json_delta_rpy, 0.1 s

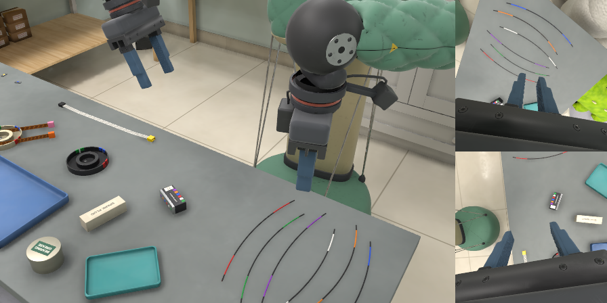R 761 -125 226, 0 41 -91, 100 -3 -1, 63. L 901 225 206, -1 0 -100, 98 21 -1, 20. Camera 1400 356 611, -72 -37 -58, -46 89 0

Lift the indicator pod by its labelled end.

{"right": {"position": {"x": 6.7, "y": 4.1, "z": -8.2}, "rotation": {"roll": 1.6, "pitch": -0.7, "yaw": -4.9}}, "left": {"position": {"x": 6.9, "y": -6.1, "z": -6.8}, "rotation": {"roll": 0.0, "pitch": 0.2, "yaw": -6.9}}}
